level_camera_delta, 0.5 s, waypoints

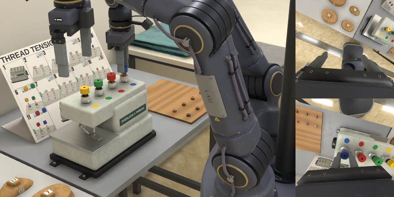R -94 566 1406, -1 100 0, -32 0 -95, 24. L -166 378 982, 0 100 0, 28 0 96, 110. Base. Camera 808, -1 43 90, 100 3 0

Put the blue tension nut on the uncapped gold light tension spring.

R500500499500512500510 L500500500500500500500 B500500500
